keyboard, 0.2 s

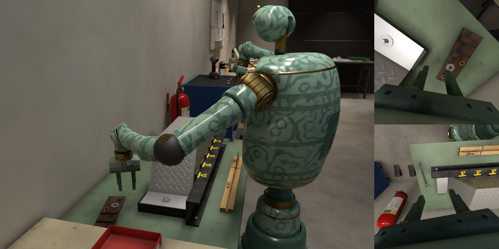R 268 306 1625, -25 97 1, -8 -1 -100, 60. L -232 572 1000, 2 100 1, -99 2 -16, 40. Base. Camera 667, 0 31 95, 100 0 0

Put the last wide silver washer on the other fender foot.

L> a37 f14 w3 q4
